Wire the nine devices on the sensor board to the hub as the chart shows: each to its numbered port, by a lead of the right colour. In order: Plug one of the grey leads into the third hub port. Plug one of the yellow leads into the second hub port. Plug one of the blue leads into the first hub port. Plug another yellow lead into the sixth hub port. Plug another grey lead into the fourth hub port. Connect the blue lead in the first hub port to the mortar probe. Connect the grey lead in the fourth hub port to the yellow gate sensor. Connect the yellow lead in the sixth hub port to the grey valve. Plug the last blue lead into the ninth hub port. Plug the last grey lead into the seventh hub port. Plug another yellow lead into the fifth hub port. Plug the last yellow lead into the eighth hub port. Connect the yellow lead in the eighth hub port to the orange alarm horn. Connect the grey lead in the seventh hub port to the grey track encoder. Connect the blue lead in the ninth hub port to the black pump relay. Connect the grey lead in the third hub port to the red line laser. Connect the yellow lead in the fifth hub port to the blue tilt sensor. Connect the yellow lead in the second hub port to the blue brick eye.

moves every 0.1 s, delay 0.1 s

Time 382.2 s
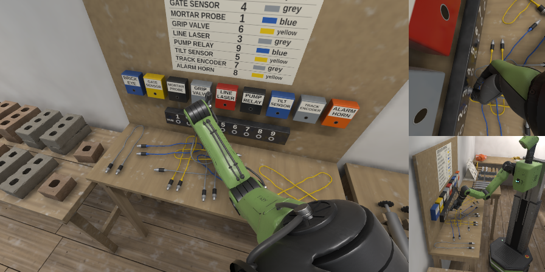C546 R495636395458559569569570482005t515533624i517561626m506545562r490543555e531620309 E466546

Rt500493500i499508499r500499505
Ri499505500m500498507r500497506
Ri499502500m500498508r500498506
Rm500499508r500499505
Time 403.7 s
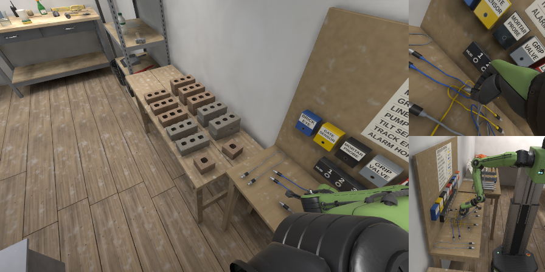C546 R612674332530595505570475567003t516534624i516559625m507546562r490544555e612574284 E466546

B537497426
B535498431
R500500500t500515495i502484494 B532498437
B529498442
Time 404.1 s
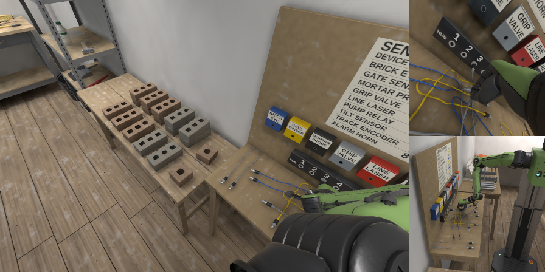C546 R612674332530595505570475567003t516534624i516559625m507546562r490544555e611573285 E466546

B525498450
B520499462
R500500500 B514499472
B509499481
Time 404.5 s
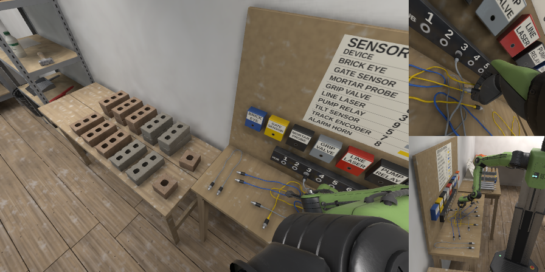C546 R612674332530595505570475567003t515534624i516559625m507546562r490544555e611573284 E466546

R500499500
R500499500
hold
hold
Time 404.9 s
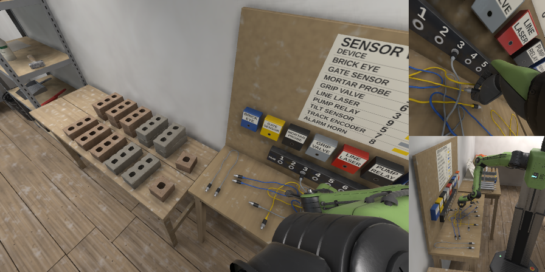C546 R612674332530595505570474567003t515534624i516559625m507546562r490544555e611574284 E466546

hold
R500500500500500500500 B500500500
hold
hold
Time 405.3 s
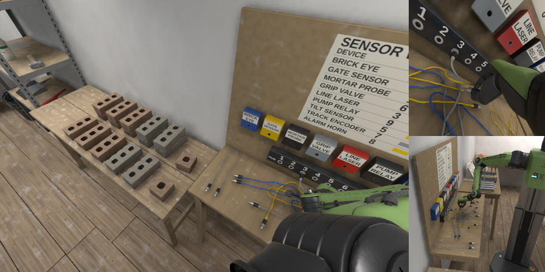C546 R612674332530595505570475567003t515534624i516559625m507546562r490544555e611574284 E466546

hold
hold
hold
hold
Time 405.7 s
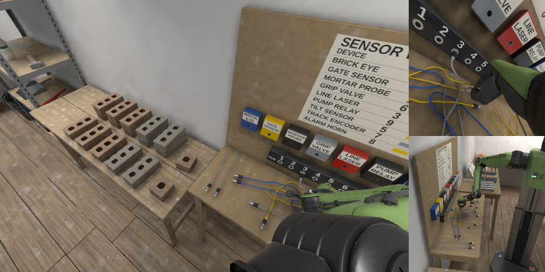C546 R612674332530595505570475567003t515534624i516559625m507546562r490544555e611574284 E466546

hold
hold
hold
hold
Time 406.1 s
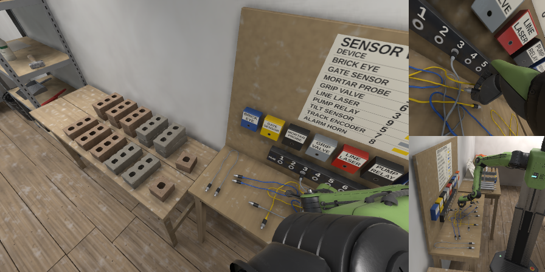C546 R612674332530595505570475567003t515534624i516559625m507546562r490544555e611574284 E466546

hold
hold
hold
hold
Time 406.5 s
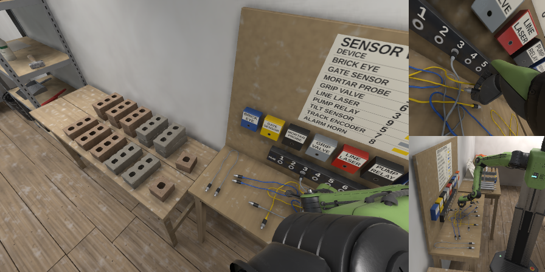C546 R612674332530595505570475567003t515534624i516559625m507546562r490544555e611574284 E466546

hold
hold
R495499501502503501500
R490498503505506502500
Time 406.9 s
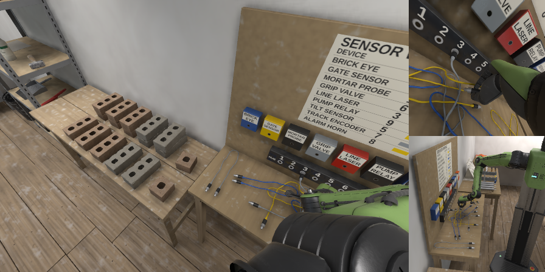C546 R612674332530595505570474566003t515534624i516559625m507546562r490544555e611574284 E466546

R486497505508510503500
R484497507509512504500
R482496508510513504500
R481495508510513505500
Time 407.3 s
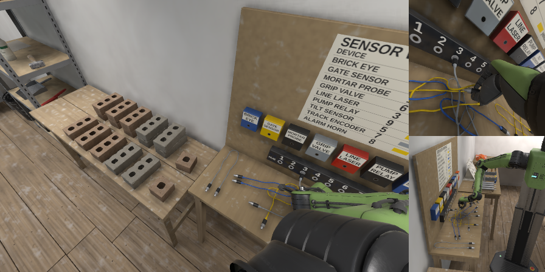C546 R605673335526596512581471551003t515534624i516559625m507546562r490544555e610580280 E466546

R481495509510514505500
R482495510510515505500
R483495510510514505500
R483495510510514505500
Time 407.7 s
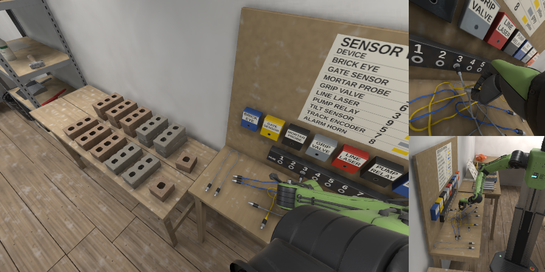C546 R597670339523595522592471528003t515534624i516559625m507546562r490544555e606591278 E466546

R484495511509514504500
R486495511509514504500
R487495512510515504500
R488496512510515504500
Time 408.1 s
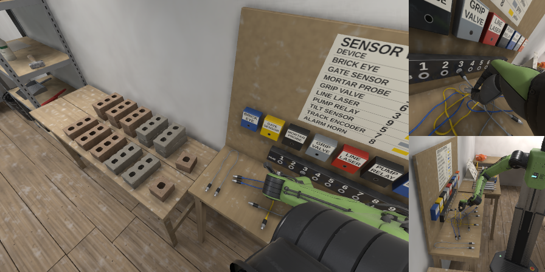C546 R589668345522592531597477500003t515534624i516559625m507546562r490544555e599602279 E466546

R490497512509514504500
R492497513509514504500
R494498513509515504500
R496500513510515504500
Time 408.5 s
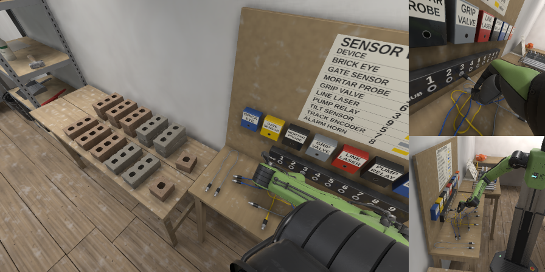C546 R586667351524589539596484476003t515534624i516559625m507546562r490544555e592609282 E466546

R498502512510514503500
R499502511509513503500
R502504510507511502500
R506505510505509501500
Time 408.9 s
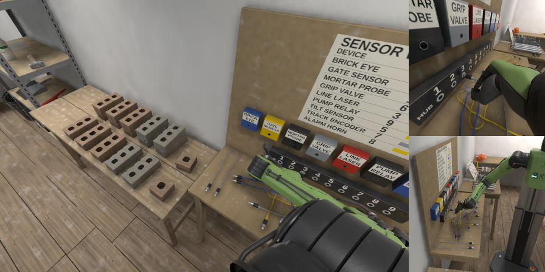C546 R585668355528585544590492458003t515534624i516559625m507546562r490544555e587612285 E466546

R508506511503505501500
R508506512
R505503507
R502500502501500500500
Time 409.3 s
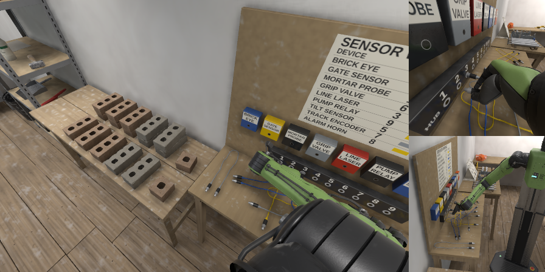C546 R589670360530584545587495452003t515534624i516559625m507546562r490544555e584614288 E466546

hold
hold
hold
hold
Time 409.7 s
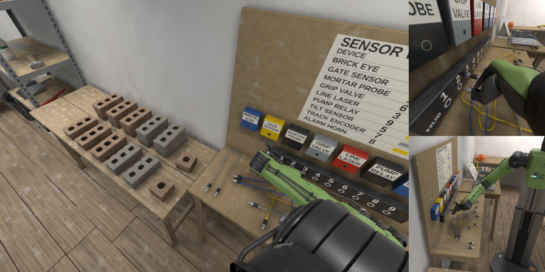C546 R589670360530583546587495452003t515534624i516559625m507546562r490544555e584614288 E466546

hold
hold
hold
hold
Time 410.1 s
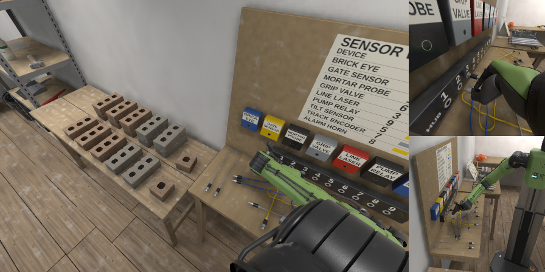C546 R589670360530583546587495452003t515534624i516559625m507546562r490544555e584614288 E466546

hold
hold
hold
hold
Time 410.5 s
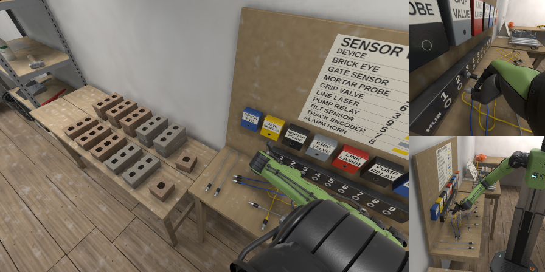C546 R589670360530583546587495452003t515534624i516559625m507546562r490544555e584614288 E466546

R499500500
hold
hold
hold
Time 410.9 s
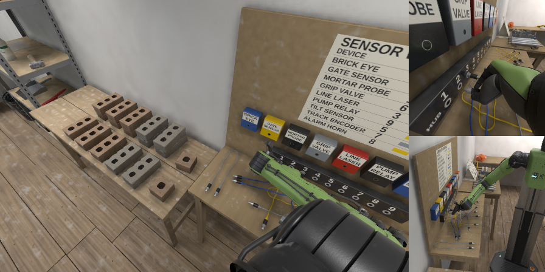C546 R589670360530584546587495452003t515534624i516559625m507546562r490544555e584614288 E466546

R501500502500504500500
R502500504501508500500
R502500504502509500500
R501500504502508500500
